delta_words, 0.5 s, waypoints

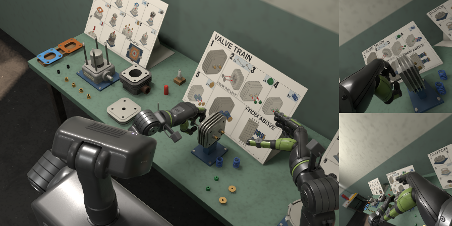R 232 726 665, -72 22 66, 68 0 74, 96, tips 15 -12 123, 21 106 124, 4 106 125, -13 107 122, -28 104 102. L 101 1016 947, 48 85 21, -61 50 -61, 9, tips 18 -30 107, 18 -63 108, 7 -45 67, -10 -41 60, -22 -41 54. Base. Camera 1127, 0 71 70, 100 0 0

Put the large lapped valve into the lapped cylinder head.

R right 0 L left 10 up 20 near 1 tipnear 1 close 8t500494500i501505500m499501507r500501506l501502505 B500500500
